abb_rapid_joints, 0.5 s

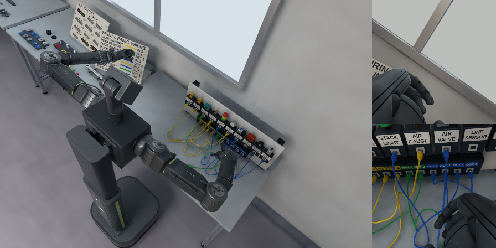R joints 62 89 -82 108 101 -44 49, 427 -352 184, -17 66 -73, 84 -29 -46, 14, tips 14 21 90, 14 58 92, 5 37 62, -8 34 55, -18 33 50. L joints 39 105 -55 113 56 8 118, 506 399 389, 56 -79 -26, -82 -57 0, 14, tips 14 -21 91, 14 -58 91, 5 -37 62, -8 -33 56, -18 -33 50. Torso joints 801. Base. Camera -316 -571 1390, 52 31 -79, 65 -75 13
T_ROB_R: MoveAbsJ [61.8,89.3,-81.8,108.4,100.6,-43.9,48.6], vmax, fine, tool0;
T_ROB_R: g_MoveTo 14.1;
T_ROB_R: Set_thumb [14.0,20.8,90.3];
T_ROB_R: Set_index [14.1,58.4,91.8];
T_ROB_R: Set_middle [5.5,36.6,62.4];
T_ROB_R: Set_ring [-8.3,34.2,55.1];
T_ROB_R: Set_little [-17.7,32.8,49.9];
T_ROB_L: MoveAbsJ [39.2,104.7,-55.4,113.4,56.2,8.1,117.9], vmax, fine, tool0;
T_ROB_L: g_MoveTo 14.1;
T_ROB_L: Set_thumb [13.9,-20.8,90.8];
T_ROB_L: Set_index [14.1,-58.2,91.4];
T_ROB_L: Set_middle [4.7,-37.0,62.4];
T_ROB_L: Set_ring [-8.1,-33.5,55.6];
T_ROB_L: Set_little [-17.9,-32.6,50.0];
Set_torso [800.9];
Set_base [0.0,0.0,0.0];

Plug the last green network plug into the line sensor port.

T_ROB_R: MoveAbsJ [56.5,88.8,-85.0,109.6,111.9,-35.8,15.2], vmax, fine, tool0;
T_ROB_R: g_MoveTo 14.4;
T_ROB_R: Set_index [13.8,58.6,91.1];
T_ROB_R: Set_middle [5.7,36.6,63.0];
T_ROB_R: Set_ring [-8.3,34.2,54.6];
T_ROB_R: Set_little [-17.5,32.7,49.9];
T_ROB_L: MoveAbsJ [39.3,104.7,-55.4,113.4,56.2,8.1,117.9], vmax, fine, tool0;
T_ROB_L: g_MoveTo 14.3;
T_ROB_L: Set_thumb [13.9,-20.8,90.9];
T_ROB_L: Set_index [14.2,-58.9,91.3];
T_ROB_L: Set_ring [-8.1,-33.4,55.6];
T_ROB_L: Set_little [-17.5,-32.7,49.4];
Set_base [0.0,-0.1,0.0];
